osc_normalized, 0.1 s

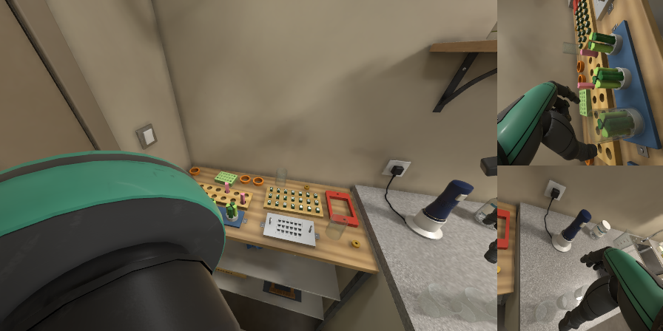R 561 -92 300, 0 0 -100, 100 0 0, 96, tips 15 -12 123, 21 106 124, 4 106 125, -13 107 122, -28 104 102. L 189 622 128, 29 56 -77, -92 40 -6, 52, tips 13 -1 124, 16 -93 126, 6 -44 68, -10 -40 60, -22 -39 55. Base. Head 51 34. Camera 59 69 612, 52 64 -57, 78 -63 -1

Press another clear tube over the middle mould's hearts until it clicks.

[0.000, 0.000, 0.000, 0.000, 0.000, 0.000, -1.00, 0.000, 0.000, 0.000, 0.000, 0.000, 0.000, 0.000, 0.000, 0.000, 0.000, 0.000, 0.000, 0.000, 0.000, 0.000, 0.100, -0.117, 0.018, -0.039, 0.019, 0.011, -0.09, 0.000, 0.000, 0.000, 0.000, 0.000, 0.000, 0.000, 0.000, 0.009, 0.000, 0.000, 0.000, 0.000, 0.000, 0.000, 0.000, 0.000, 0.000, 0.000, 0.000]
